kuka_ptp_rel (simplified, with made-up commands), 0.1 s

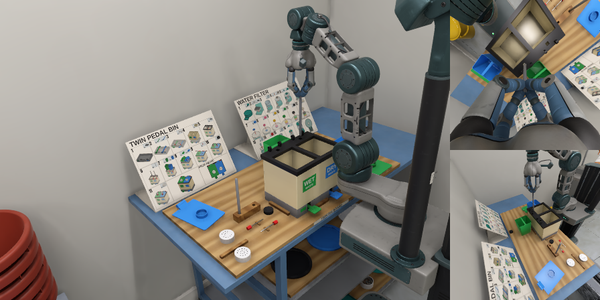R joints -8 13 -5 72 1 113 -8, 487 -1 414, 1 1 -100, 100 2 1, 4, tips 0 -11 157, 12 0 156, 0 12 157, -11 0 157. Torso joints 574. Base. Camera -431 1003 926, 72 -50 -48, -61 -79 -10

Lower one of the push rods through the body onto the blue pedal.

PTP_REL {A1 0.18, A2 0.05, A3 -0.08, A4 0.54, A5 0.04, A6 -0.45, A7 -0.27}
GRIP(0.0)
